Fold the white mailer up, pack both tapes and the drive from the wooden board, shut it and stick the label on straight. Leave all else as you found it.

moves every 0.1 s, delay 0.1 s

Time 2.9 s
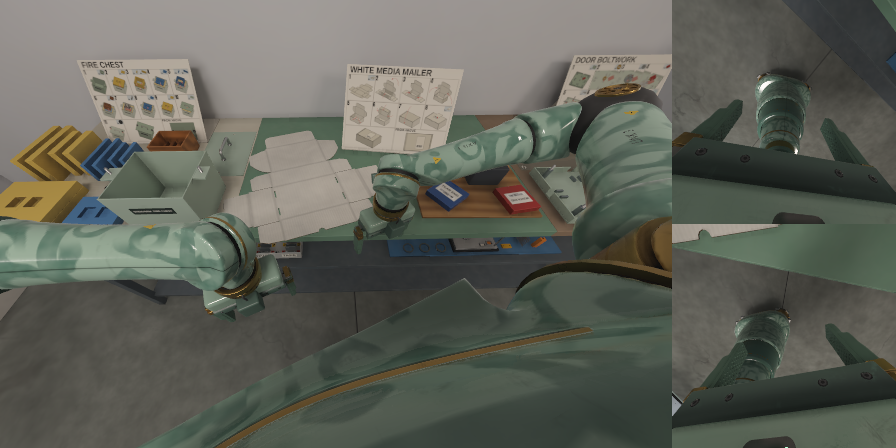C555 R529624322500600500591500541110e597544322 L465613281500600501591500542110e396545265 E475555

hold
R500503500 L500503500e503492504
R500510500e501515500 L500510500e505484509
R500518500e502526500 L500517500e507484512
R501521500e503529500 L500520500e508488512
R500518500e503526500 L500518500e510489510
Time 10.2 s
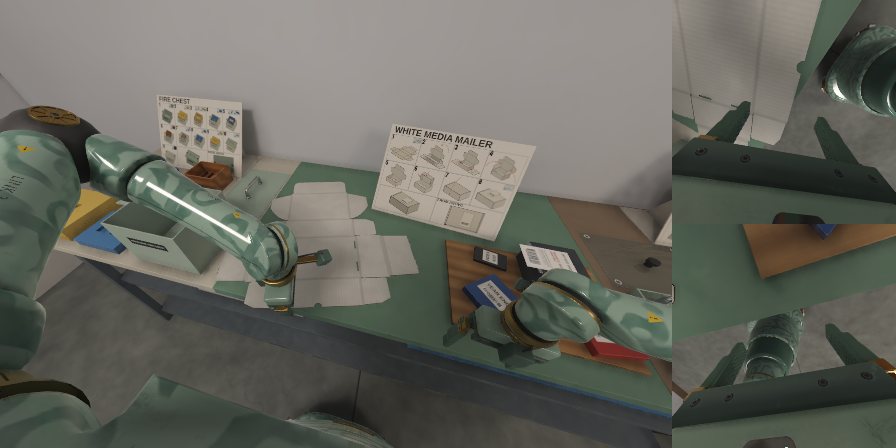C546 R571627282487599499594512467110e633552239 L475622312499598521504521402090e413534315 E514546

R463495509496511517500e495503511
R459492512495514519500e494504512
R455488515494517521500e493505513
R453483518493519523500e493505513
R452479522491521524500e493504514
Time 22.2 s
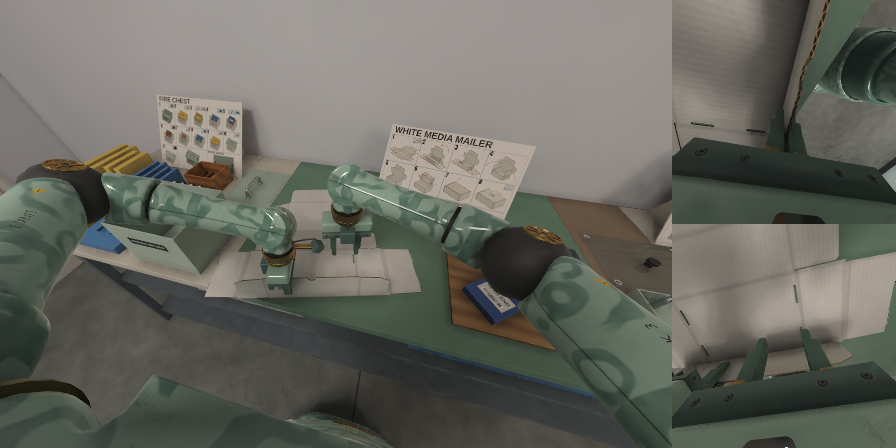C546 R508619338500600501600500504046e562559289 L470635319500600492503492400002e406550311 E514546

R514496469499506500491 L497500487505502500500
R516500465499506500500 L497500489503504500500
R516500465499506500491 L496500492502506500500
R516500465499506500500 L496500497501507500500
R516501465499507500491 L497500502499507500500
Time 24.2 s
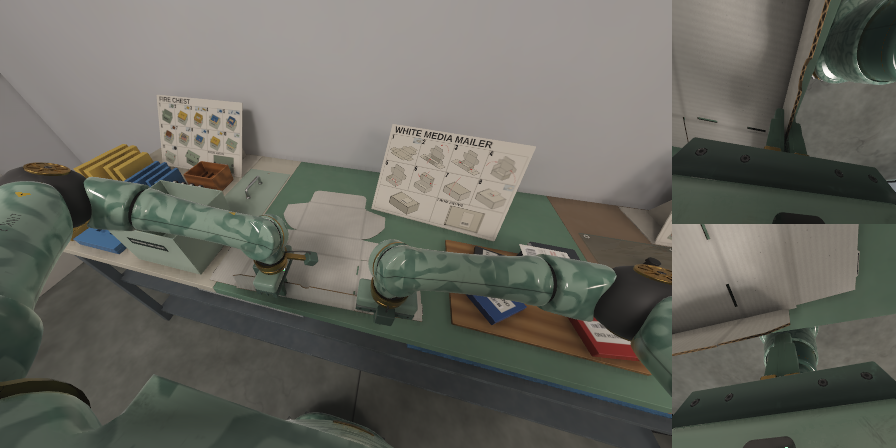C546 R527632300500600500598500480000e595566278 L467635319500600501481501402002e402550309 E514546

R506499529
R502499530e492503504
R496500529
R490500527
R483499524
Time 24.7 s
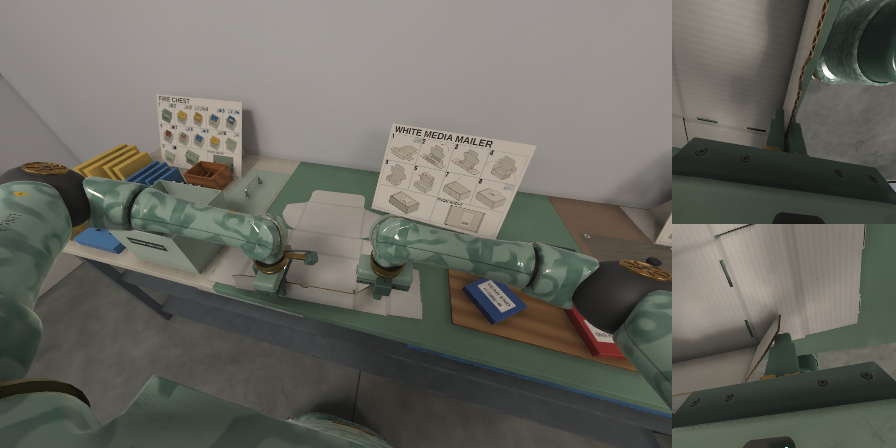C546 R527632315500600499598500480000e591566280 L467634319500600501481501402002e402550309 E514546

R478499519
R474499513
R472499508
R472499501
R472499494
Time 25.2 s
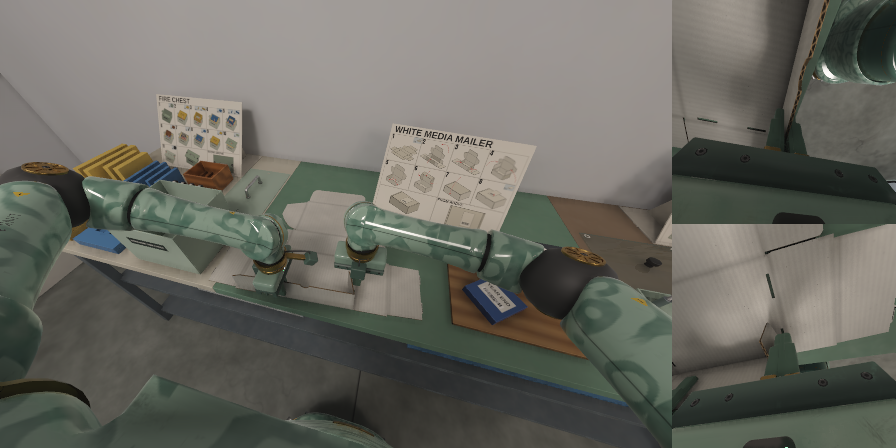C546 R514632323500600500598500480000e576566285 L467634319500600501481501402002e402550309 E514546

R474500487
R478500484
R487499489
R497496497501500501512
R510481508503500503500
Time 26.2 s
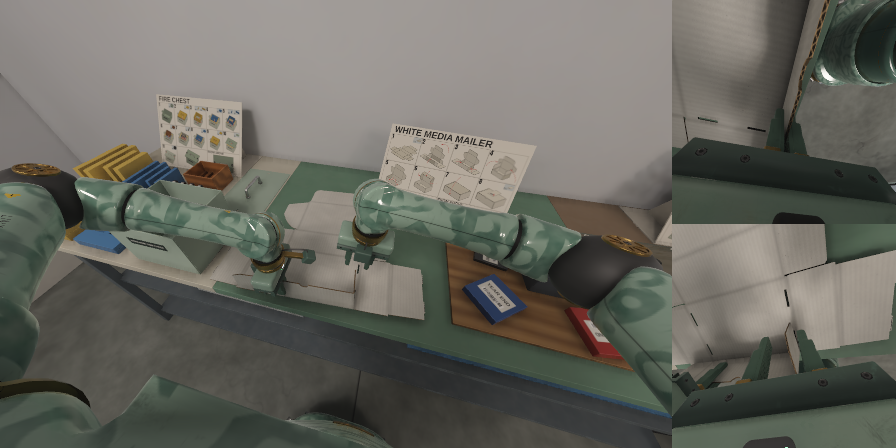C546 R517617330490599513597512479036e582560285 L467633319504600500480501402002e400549308 E514546

R540500535508501506500 L499495500498499494500
R538506536509501506512 L499495499498499494500
R530517537509501506500 L499496499498500493500
R521527535508501505500 L499497499498500493500
R509528524505501503500 L500498499
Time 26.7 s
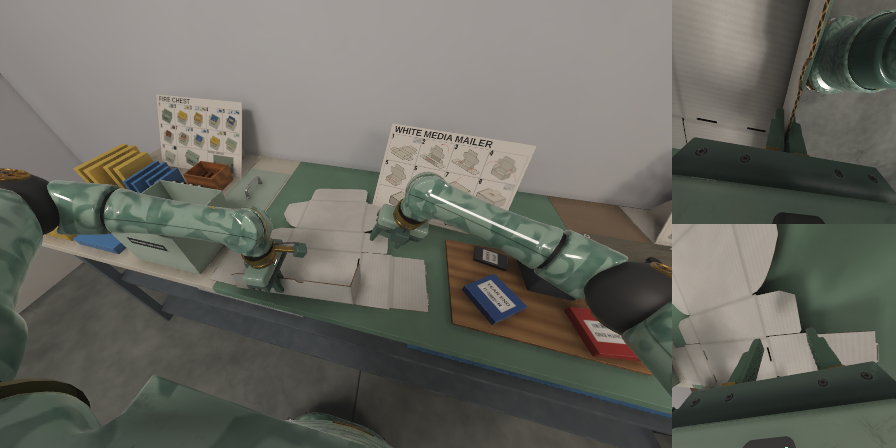C546 R536621349480594527595526480060e594565279 L466631319513599498480501402002e395549304 E514546

R499524513 L500500499
R495521507
R494519506
R495512503
R498504501
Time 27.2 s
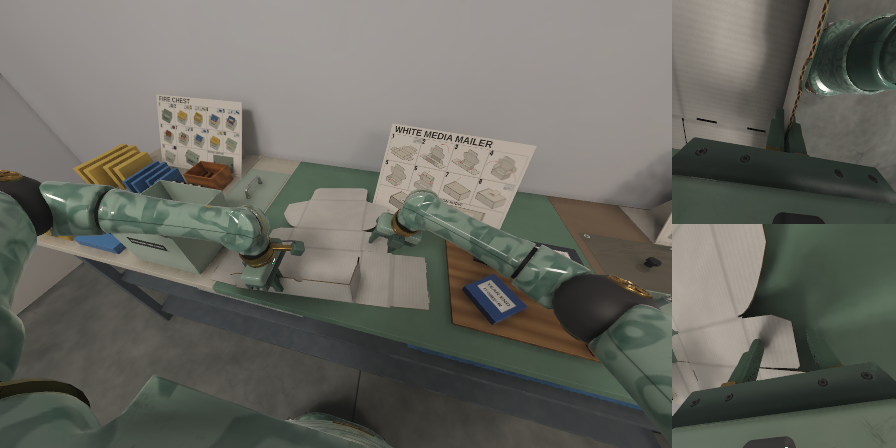C546 R536633355479593530594528481060e588572279 L466630319515599498480501402002e393549303 E514546

hold
hold
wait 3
R499500499
hold
hold
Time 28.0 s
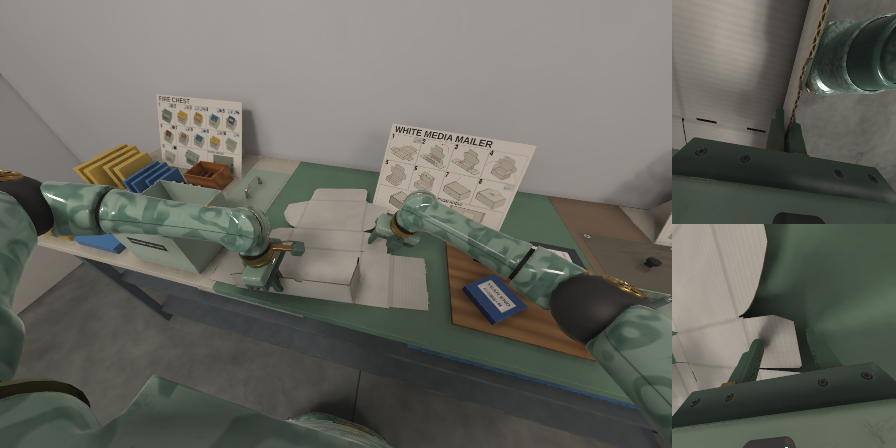C546 R536634355479593530594528481060e587572279 L466630319515599498480501402002e393549303 E514546

hold
R494499501
R488497502
R487488502
R490478502501500500500 L501501499
R489480502501500503500 L502504498500500501500
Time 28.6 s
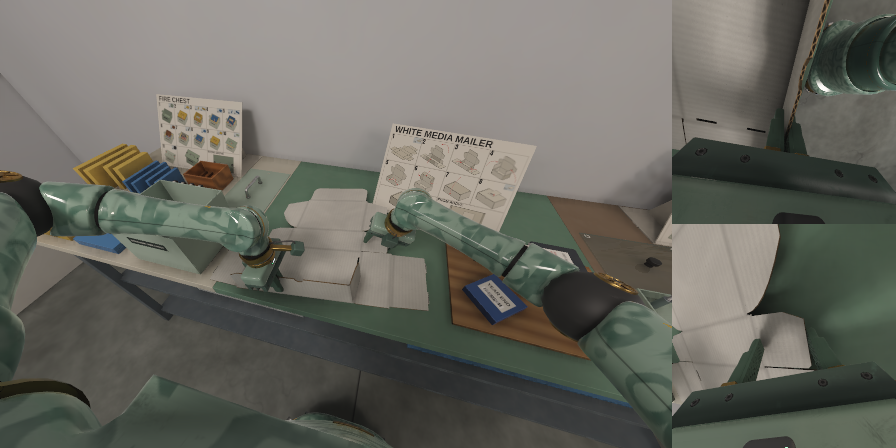C546 R532632356479593530594528481061e585572280 L466630319515599498480501402002e393549303 E514546

R485489502501500507500 L502506498500500505500
R482496503502500509500 L503507499501501507500
R482501504502500509500 L503507500501501508500
R481501504501500507500 L502505499501501507500
R480499504501500505500 L501503499501501504500
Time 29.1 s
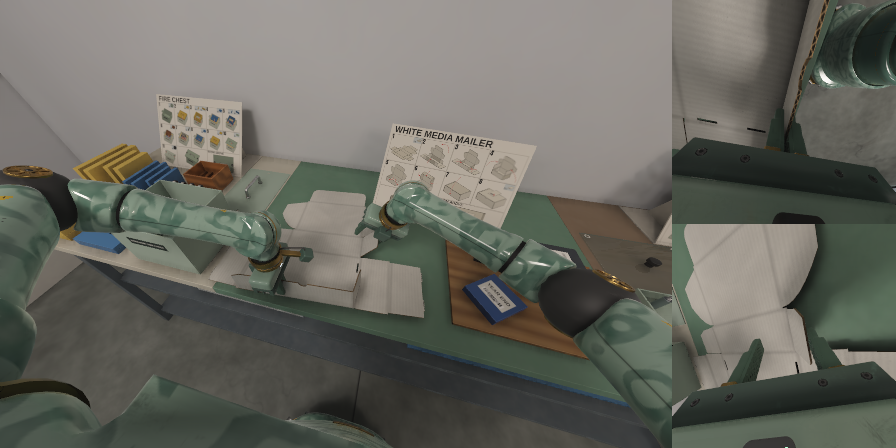C546 R524627358469589533590538481061e583572281 L467634319504600500481501402002e400550307 E514546

R479499503
R478501503
R480504504
R481508504
R482512503
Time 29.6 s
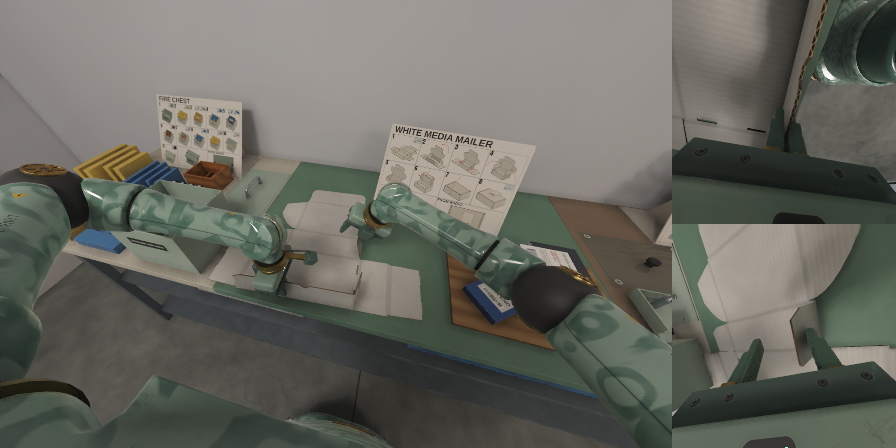C546 R513627360465588533589542482060e574572283 L467634319501600501481501402002e402550308 E514546

R484514503
R488517502
R491517502
R495511501
R500500500501500499494
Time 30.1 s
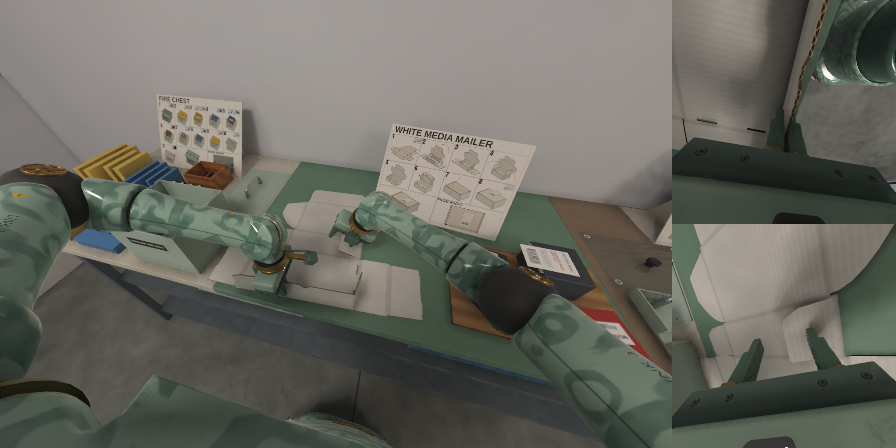C546 R506636362465588533589542482060e563574283 L467634319501600501481501402002e402550308 E514546

R510480498503500496500
R520463496504501493494
R526457491505501492500e539481502 L500500499
R529460486505501492494
R532471476505501491500 L499500499502500500500
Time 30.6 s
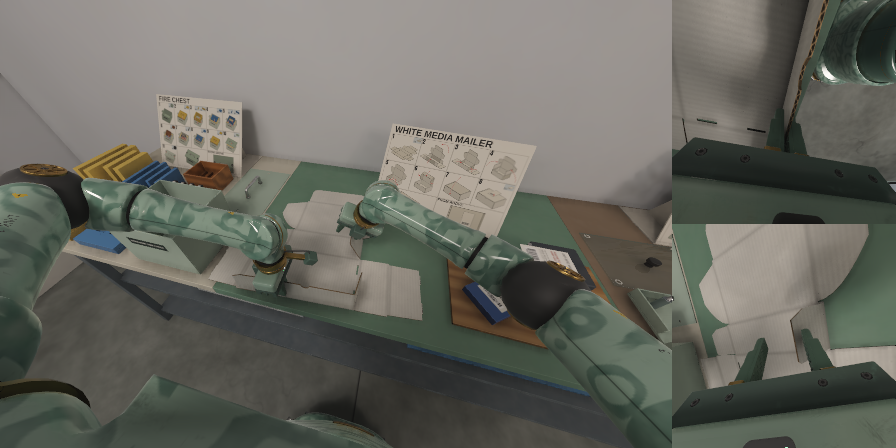C546 R512624360473588539592535483048e574570284 L467635319501600501481501402002e401550308 E514546

R534482467504501491494 L499499498506500499500
R535490462504501491500 L499498497509500497500
R534494460505501491494 L499498496510500496500
R533496459505501491500 L499498496511500494500
R534497459504501491494 L499498496511500494500
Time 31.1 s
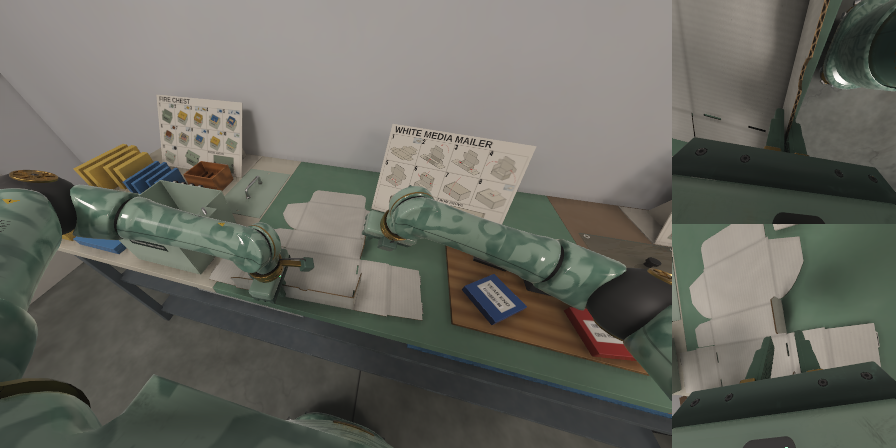C546 R530614343488587548596522484030e597567277 L467634318505599514481514403002e398551306 E514546

R534497459504501491500 L499498496511499494500
R532498458504502490494e527495480 L499498496511499494500
R525504456505502490500e520499482 L499498496511499494500
R517511455505501491494 L499499497511499494500
R508518455504501491500 L499499497511499494500
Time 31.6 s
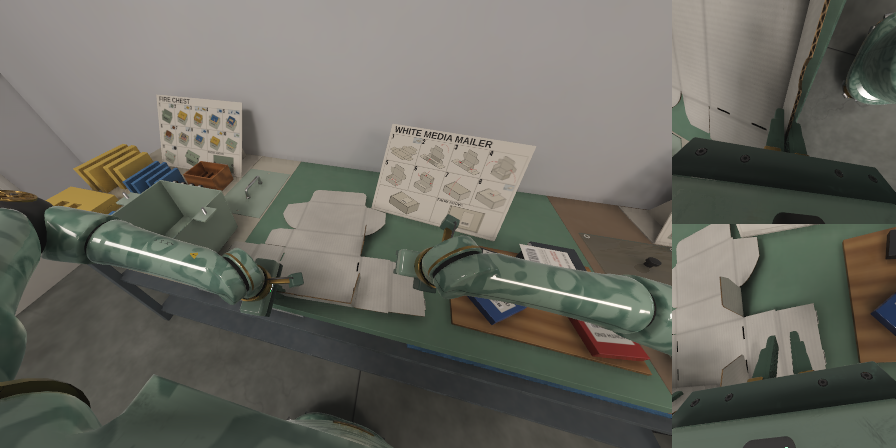C546 R546614321504582557598507484018e613566265 L466633317515592535485538409002e391555299 E514546

R500524457504502490496 L499499497511498494500e492508490
R495529461505502491500 L499499497511498493500
R494534466506502491494 L499499497511498493500
R496541477505501491500e481532492 L500500497511498493500
R499542488505501491500e482523496 L500500497510498494500
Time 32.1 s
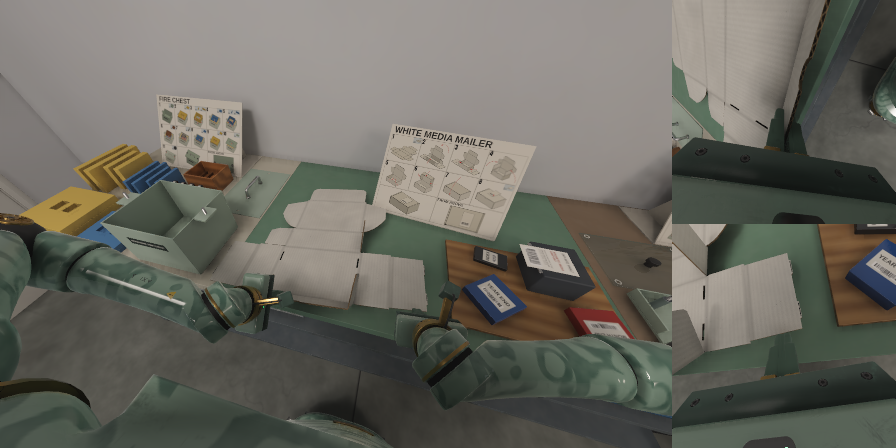C546 R547628299518575564598492481000e609581259 L466633315522580556492559419002e388561294 E514546

R500527496e489513498 L500501498505499496500
R500509498 L500501499501500497500
hold
hold
R502500512
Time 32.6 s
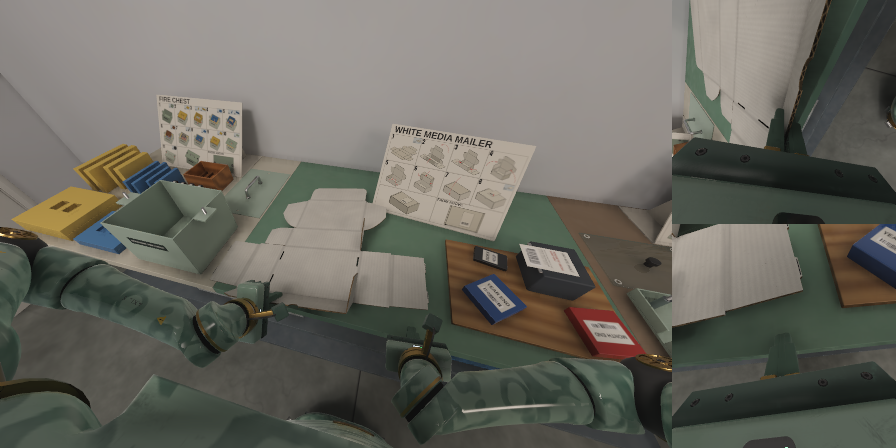C546 R547639296525570567597485480000e604587258 L465632315525572564496567426002e387564292 E514546

R504500523
R505499527e501485513
R505497525e501485513
R503486516e503487508
R501475506e504490503
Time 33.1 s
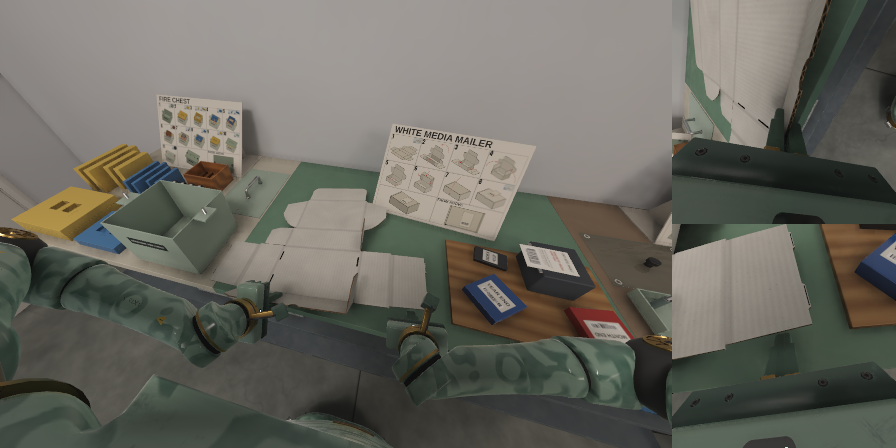C546 R549639306525570567597485480000e605581262 L465632315525572564496567426002e387564291 E514546

R498473502e503493502 L501501499499500499500
R495477501501500502500e501496503 L501503499499500501500
R492482502501500504500e500497503 L501505499499500504500
R490486503501500505500e499497503 L502506499500500505500
R488488505502500506500e497497504 L502506499501501506500
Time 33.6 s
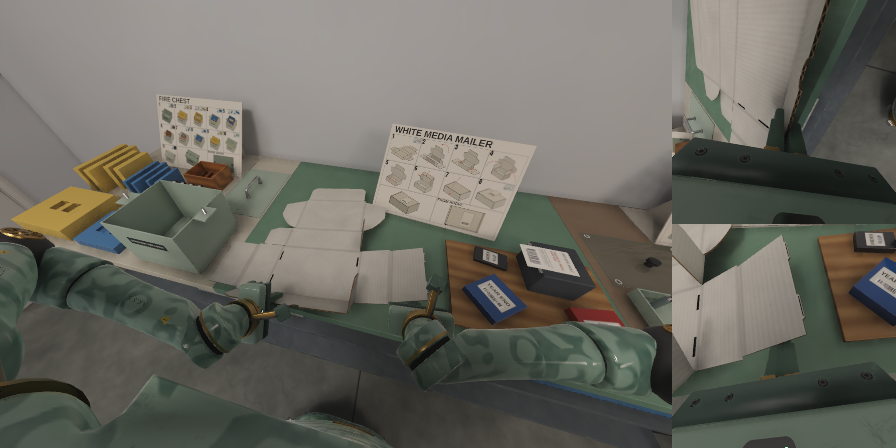C546 R547627308522570567597488480000e606578264 L466633314522573565495567426002e388565293 E514546

R485489505501500506500e495498506 L501506499501502507500
R480489505498500507500e491498509 L501506499500502507500
R476488505494500507500e487496513 L501505499500502506500
R472484508489500505500e480492520 L501502499500502504500
R468481510485500504500e474487525
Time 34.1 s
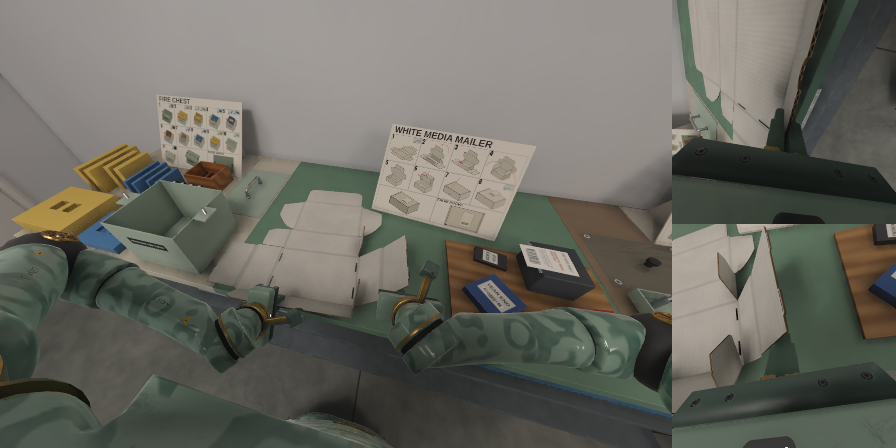C546 R537621311514575565598499480000e602576268 L466636315513574567488568428002e394570296 E514546

R462483513483500503500
R457487515483500503500
R457493517483500504500
R461501517484500504500
R465509515487500503500
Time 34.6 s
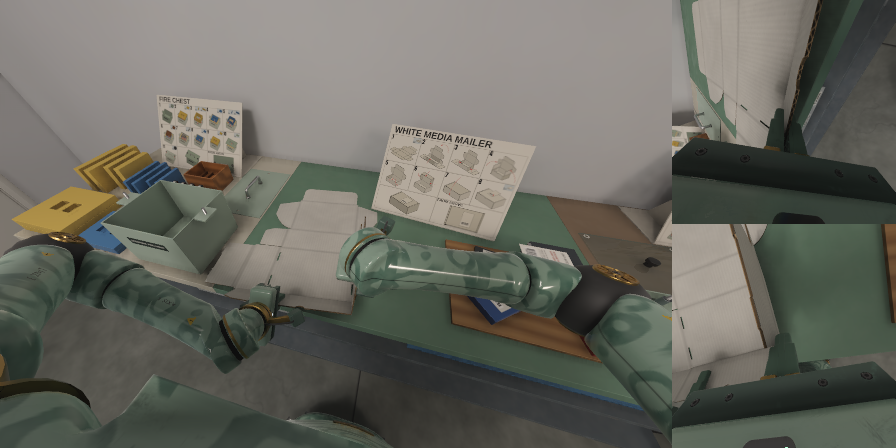C546 R517613318508591539598500480000e583569282 L466636316511572568488569429003e395571296 E514546

R468514512491500502500
R473520510495500501500
R477525509
R481530509500501501500 L501503494
R483531507
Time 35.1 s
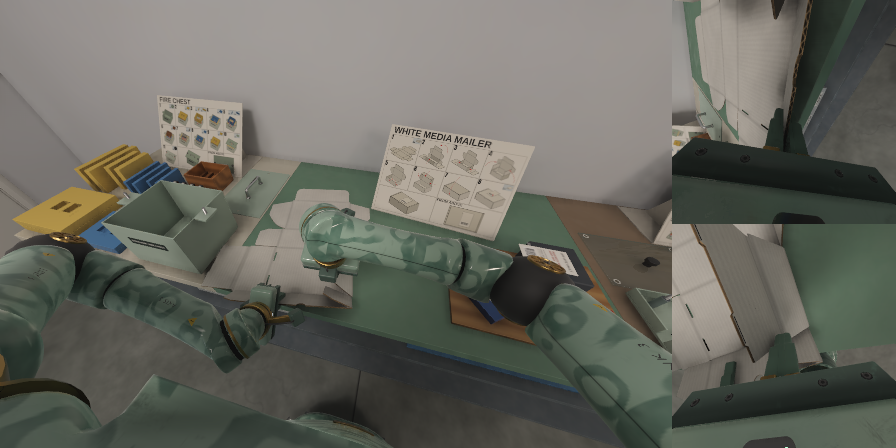C546 R500620322506596526598499481000e565571285 L466636316512572568488569429004e395571297 E514546

R491519504
R496509500501499501500
R499498495500494499500
R499490490498488498500
R498487487498485497500
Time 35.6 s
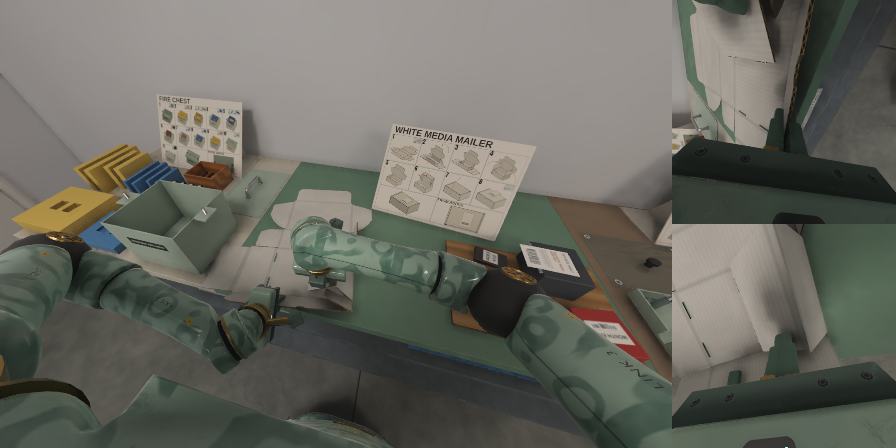C546 R495627323505597525599499484000e560574283 L466637315513573567488568428003e394570296 E514546

R498487485498484497500
R498489484498484496500
R499491483498484496500
R498493482498484497500
R499495481498485497500e501501500
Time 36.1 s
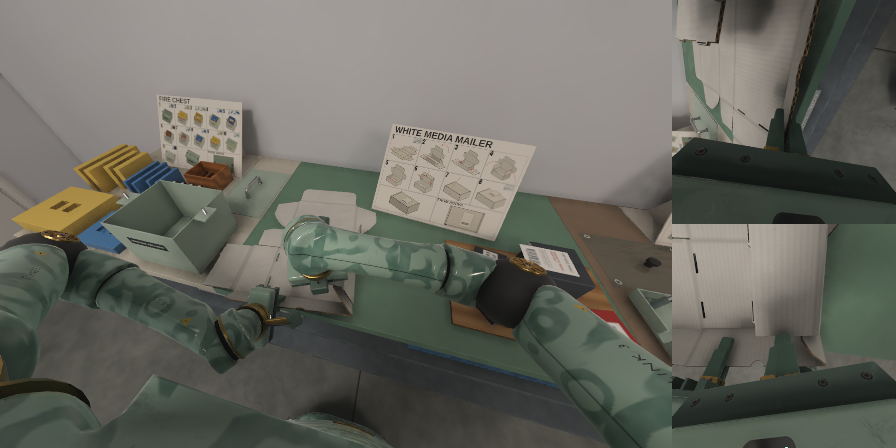C546 R494620315504597523599493514000e562571285 L467636314515574566487568428003e394570296 E514546

R499497480498485496500
R499498481497485496510
R500498489498484496507
R503499498499483496500
R504500501498482497500 L499501500499501503500
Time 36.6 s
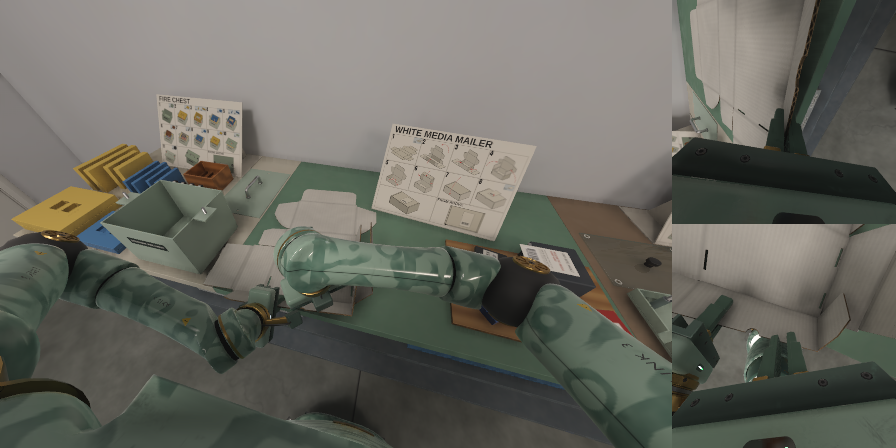C546 R493618306504598521590487542010e563571285 L467636314515574566487568428003e394570296 E514546

R504499501498482497505 L499501501496501504500
R504499501499483497500e503504498 L499500502492501505500
R504499502499483497504e503505497 L499500502488500505500
R505500502499483496500 L499500503486500506500
R505500502499483496505 L500499503486501506500
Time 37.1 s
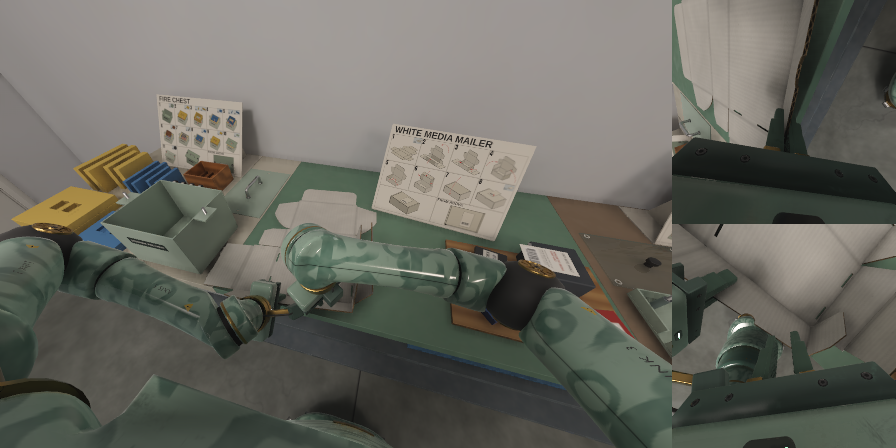C546 R496618307503598519570484570019e565572284 L467636315513581558486559421003e393566297 E514546

R504499501499482497500 L500499503486501506500
R504499501499482497505 L500500503486501506500e507486512
R504499501499483497500 L500500503486501506500
R504499502499483497505 L500500503486502506500
R504499502499483497500 L499500503485502506500
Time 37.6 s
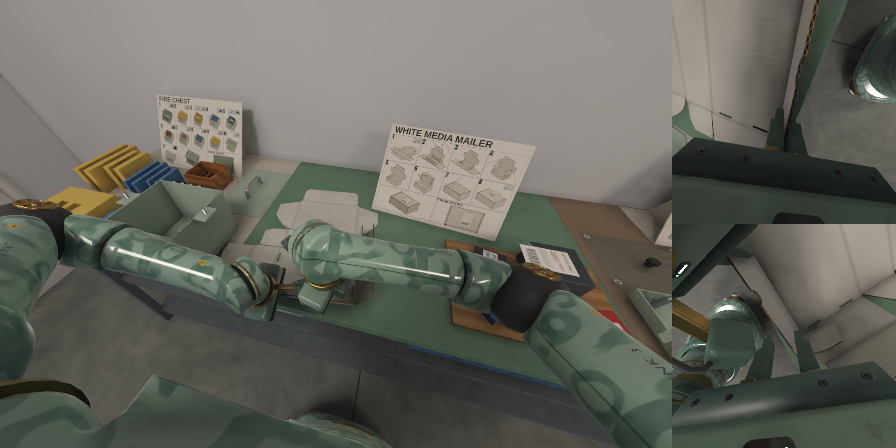C546 R498618307503598518542483589029e567573284 L467635317509593535484536408003e395559301 E514546

R504500501499484497500e502504498 L499501502486501506500
R503500500500490498500e500504498 L500501502492501505500
hold
R500499500
R500499500500500500500 L499501499
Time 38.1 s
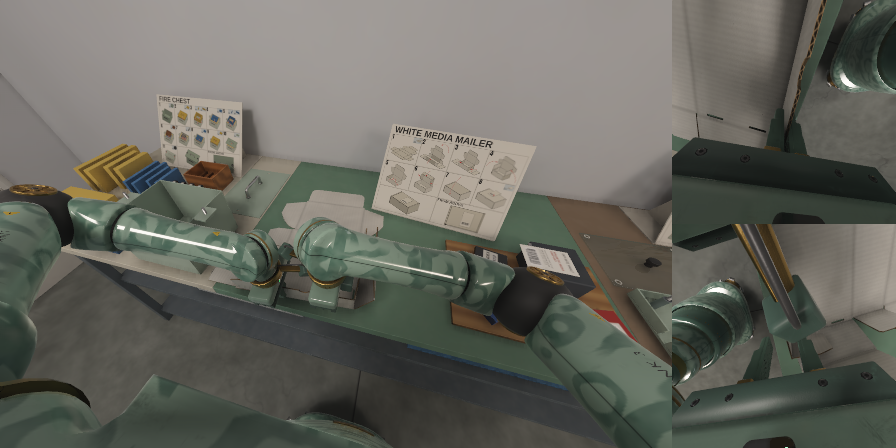C546 R499618308503598517520482596034e568574283 L467635318506598518481519404002e397555304 E514546

hold
R500502500
R499512502
R499522505
R499526506
R498527506500499500500
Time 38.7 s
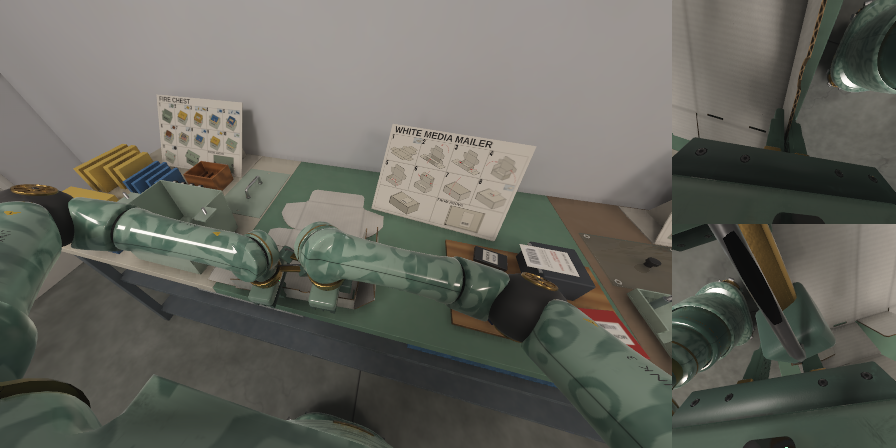C546 R499623309503598517520483596034e567577281 L467634318506598518481519404002e397555304 E514546

R498527506
R499525506
R500515503
hold
R500500500
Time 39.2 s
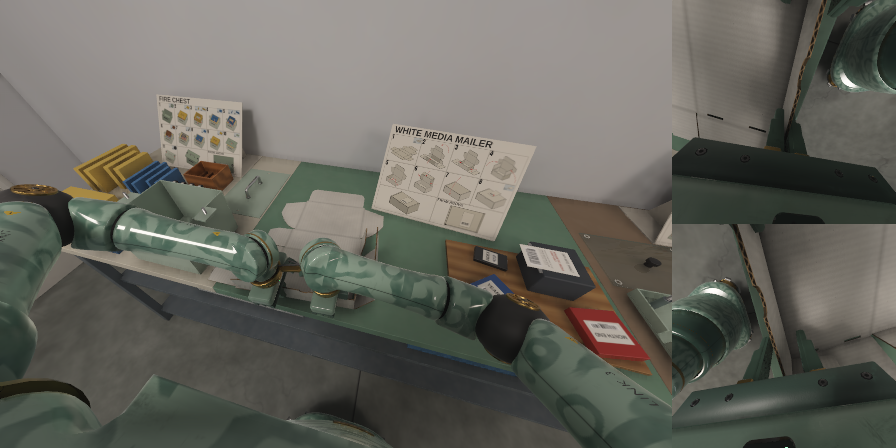C546 R499636312504599517519483597034e564584277 L467634318506598518481519404002e397555304 E514546

hold
hold
R500499499500500500466
hold
hold
hold
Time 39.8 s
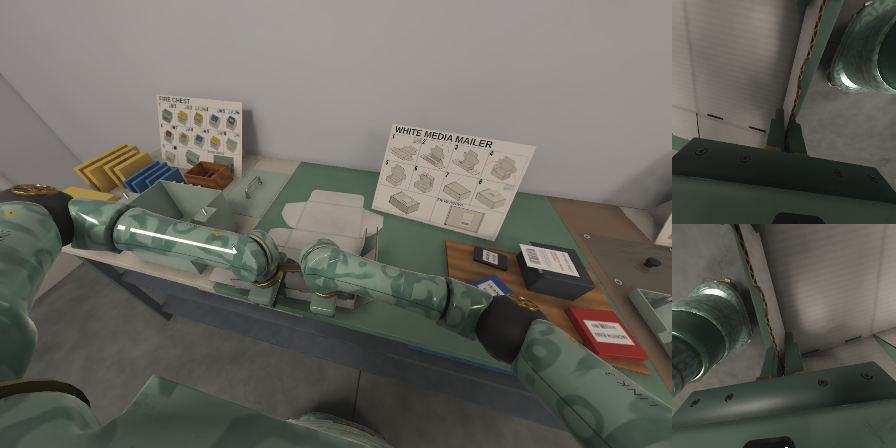C546 R498636312503599517519483597003e564584277 L467634318505598518482519404002e397555304 E514546

L499501499500501502513
hold
hold
hold
L500497499500500501500
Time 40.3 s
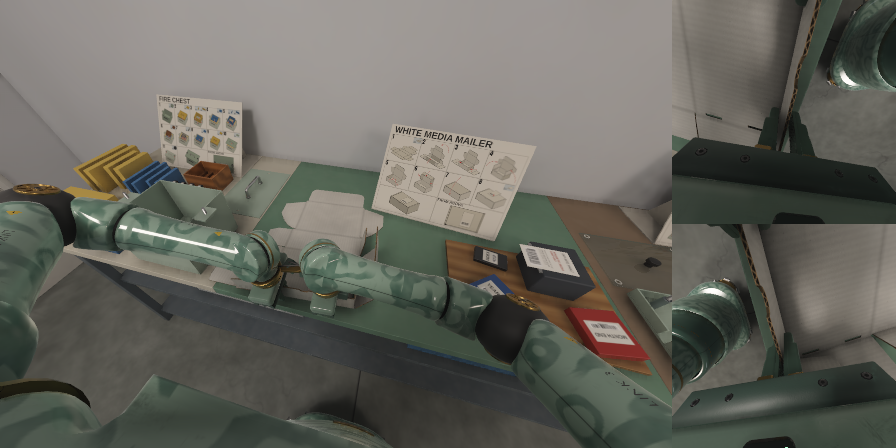C546 R499636312504598517519482597003e564584277 L467635318504598518481518404015e397555304 E514546

L499484497
L499470495
L499464494
L497466494499499500497
R500500500497500501500 L484478497498492500500
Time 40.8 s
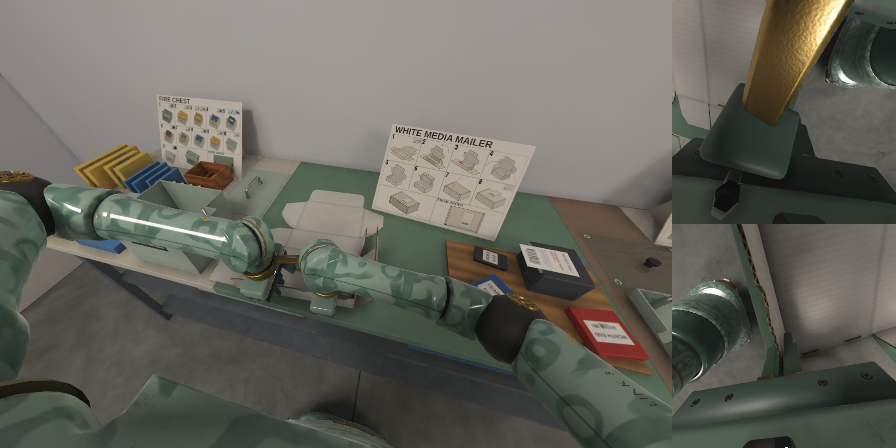C546 R499636312504598517519482597003e564584277 L467622316504598518481518404015e395550304 E514546

R500500501494500502500 L471491500496485500496
R499500502493500502500 L465497502495482500500
R500500502492501502500 L464498502495482499500
R501500502492500502500 L465498502495482499500
R501499502493500502500 L466500502495482500496
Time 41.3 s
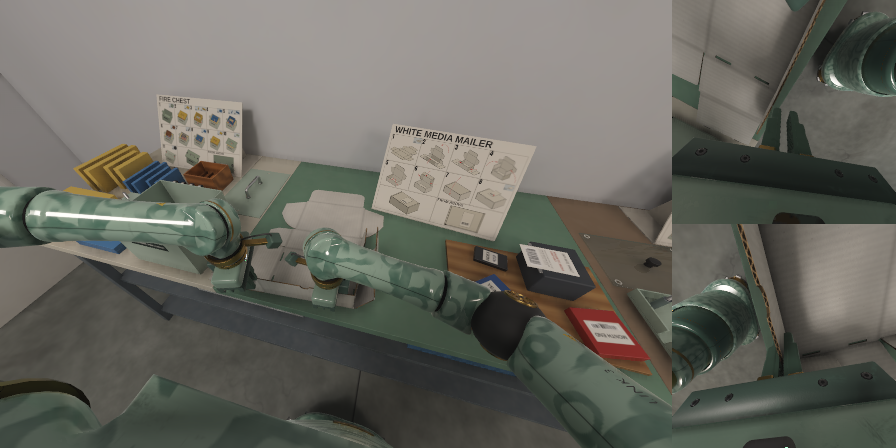C546 R499636313502600505519495598003e563583278 L450618316501599511509511401010e383545293 E514546

R500499501496500502500 L471509502495482500500
R500500500 L477520501495482500495
L486528500496481500500
L494530499496483500500
L499519499498490500500
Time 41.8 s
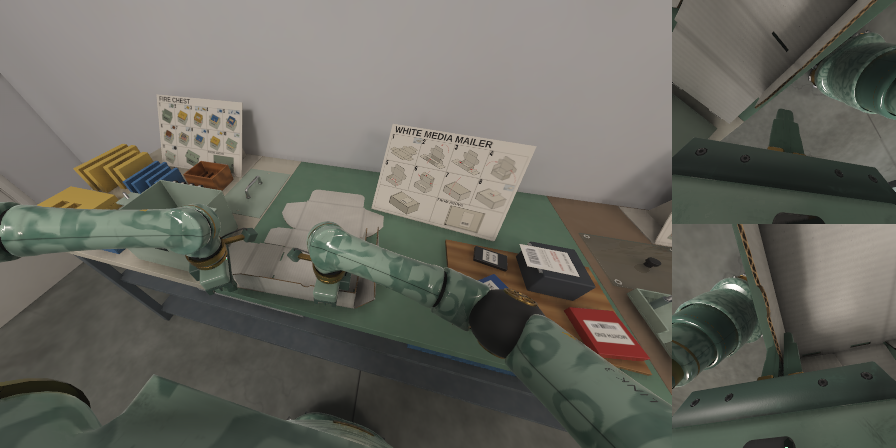C546 R499636313500600501519499598003e562582279 L438627316500600502543502410000e377546285 E514546

hold
hold
L500499500500500500500
L500500500
hold
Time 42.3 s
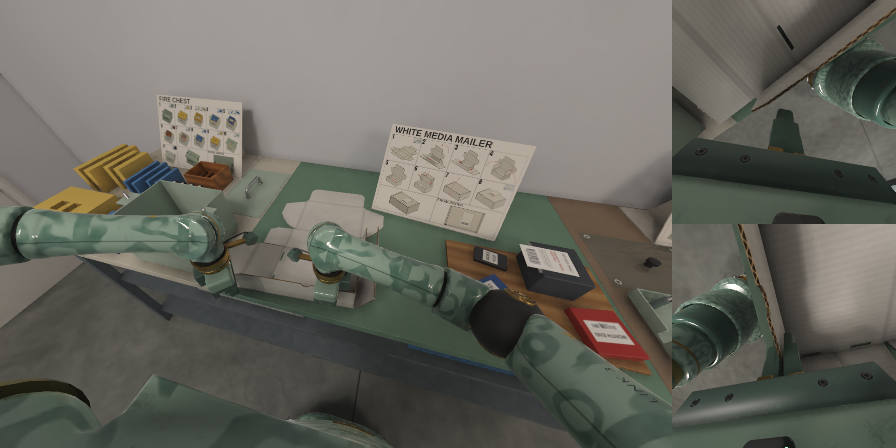C546 R499636314500600501519499598003e562582279 L438631316500600501548501412000e378547286 E514546

hold
L500499513500498500500e505498507
L501499527500495500500e509498513
L505499531500491500500e512498517
L509499529500487500500
L514499526500484500500
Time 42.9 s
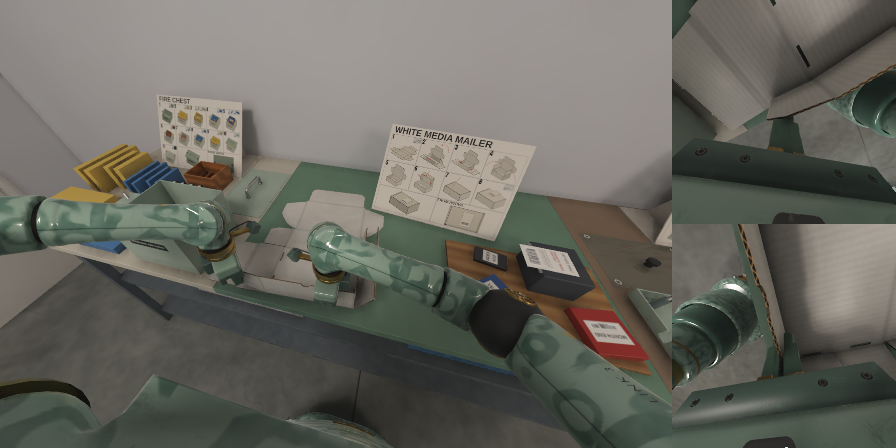C546 R499636313501600501519499598003e562582279 L439630325500600500554500416000e382547291 E514546

L519499522501483500500
L524499516501483500500
L527499510500484500500
L529499503500484500500
L530500497501484500500
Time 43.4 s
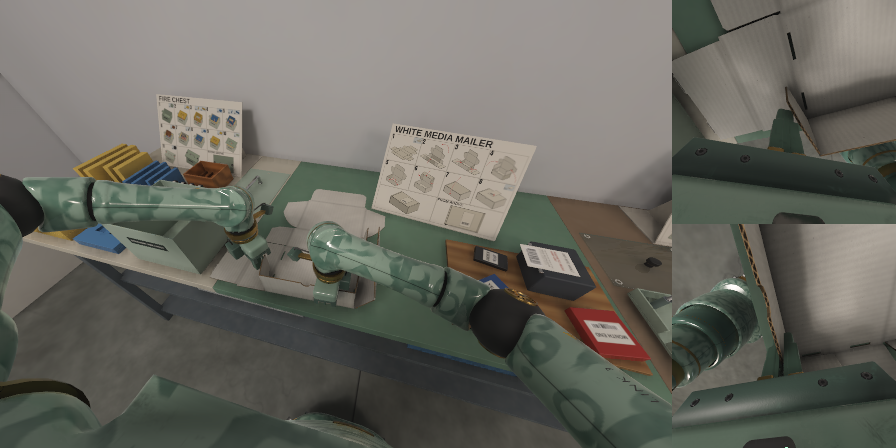C546 R499635314500600501520499598003e563582279 L450630336500600500577500437000e392547302 E514546

L528500490501484500500
L525499484500483500500
L520499479500483499500
L515500476500485499500
L508500483500491500500
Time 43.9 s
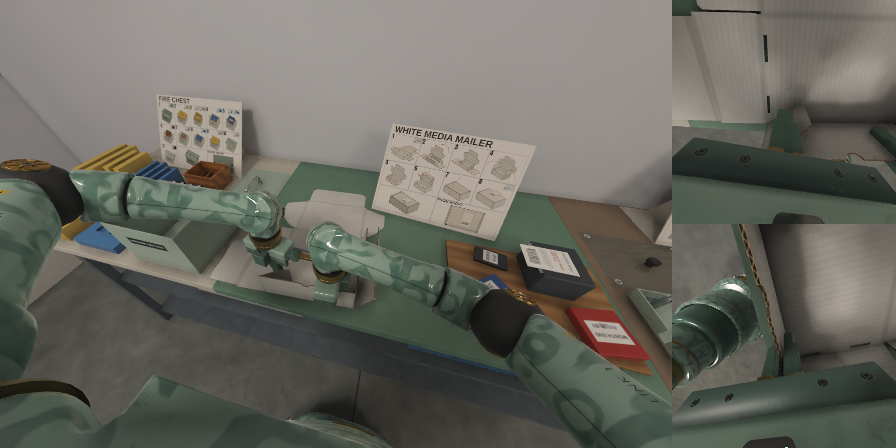C546 R499635313500600501519499598003e562582279 L464630330500600501593500464000e400548308 E514546

L501497496500497500512
L495481511501499496500
L489466523503498493512
R500498500500500503500 L483464532505497491500
R501497499500500505500 L480472539505497491512
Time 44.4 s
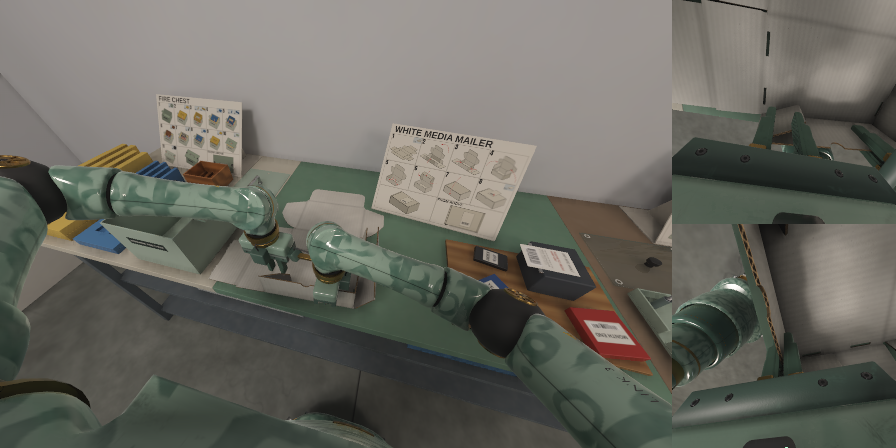C546 R499635313500600501519499598003e562582279 L463622331505600504596496473024e396545305 E514546

R501497499501500506500 L478484544505497491500
R501497499501500506500 L477493547505496492512
R501497499500500506500e510507493 L477500548505496492500
R501497499500500506500 L479506548505497491512
R502497499501500506500 L486518545506497491500
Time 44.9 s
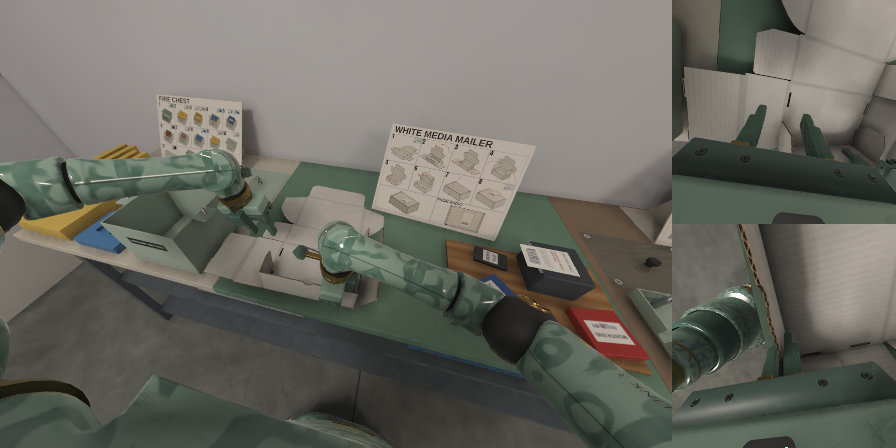C546 R499634313491600502519499598003e567585277 L451614355521597513596482478048e389544299 E514546

R502497500501500506500 L494528540506497492500
R501498500500500504500 L501528526504498495500e514513510
L506524511
L508521504
L507520503
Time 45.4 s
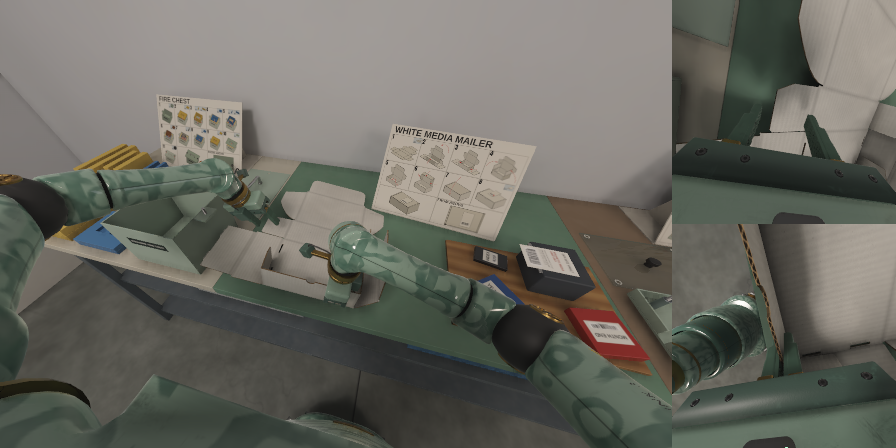C546 R500633313484599504519499598003e571586275 L448627372532593520594472480060e395551303 E514546

L504513502
L502504500
hold
hold
hold
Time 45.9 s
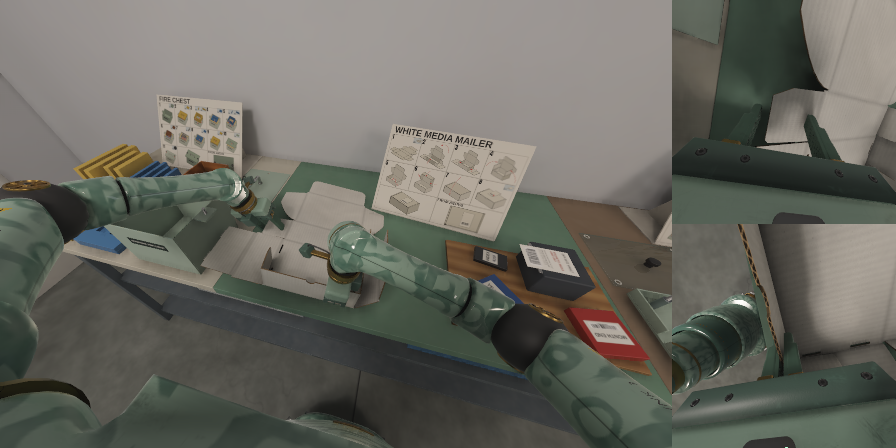C546 R500633313485599504519499598003e571586275 L450632373532593521594472480060e398554305 E514546

hold
L506500498
L511498497
L513487497
R500500499 L511478498
R498502499499500498500 L512481497499500497500
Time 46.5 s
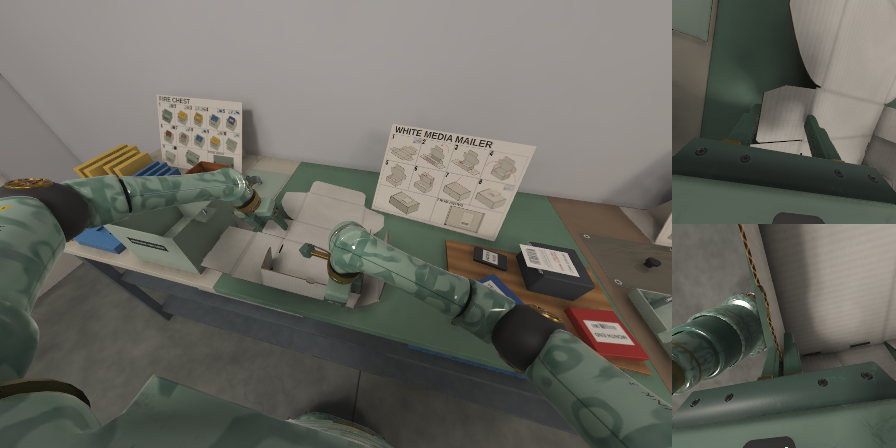C546 R500633313484599504519499598003e571586275 L454630372531593521594473480060e398553305 E514546

R497503500498499494500 L514489496498500493500
R497504501498499492500 L517496496498500491500
R497505500499499492500 L519501496498500491500
R498504500499499493500 L520502495498500493500
R499502500499499496500 L520500495499500495500
